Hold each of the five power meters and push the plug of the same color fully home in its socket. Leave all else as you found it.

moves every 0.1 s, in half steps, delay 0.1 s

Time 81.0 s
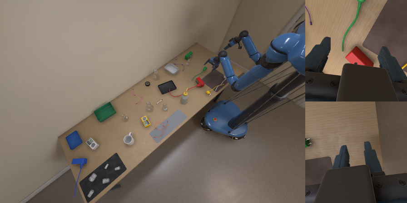C561 R688764563473591533578500563031e745747485 L630774503479594526576532444094e667747418

L502544541497506481500
L501556551495506477500
L499560558495506474500
L500560557497508473500
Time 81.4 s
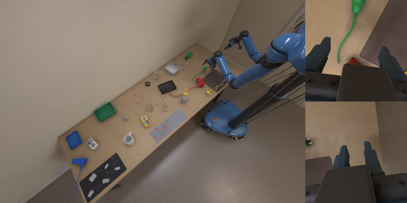C561 R689764563473591533578500563031e746747485 L630785513495597523577519440094e662744428

L501554551497508476500
L501546545497506479500
L501534537498504483500
L500524524500502489500
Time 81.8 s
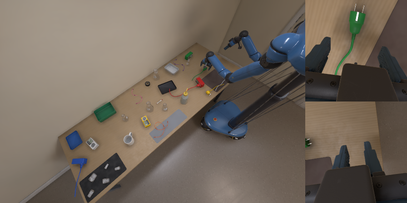C561 R688764563473591533578500563031e746747485 L631796524513597520576503435094e655739440

L500512511500502494500
hold
hold
hold
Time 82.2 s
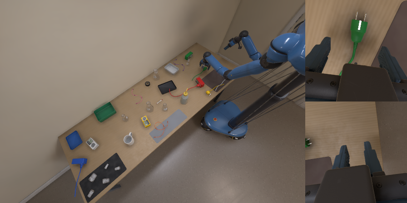C561 R688764563473591533578500563031e746747485 L631799526517597519575500434094e654737442

hold
L501516499500500500460
L501536499500500500460
L503552500501500501460
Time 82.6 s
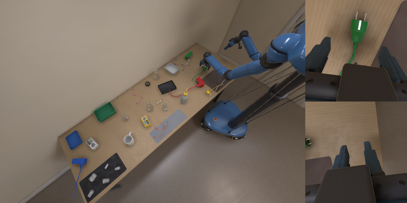C561 R689764563473591533578500563031e746747485 L631801526517597519575500434094e654737442

L504560504
L504548504500500500460
L504526504500500500471
L504510502
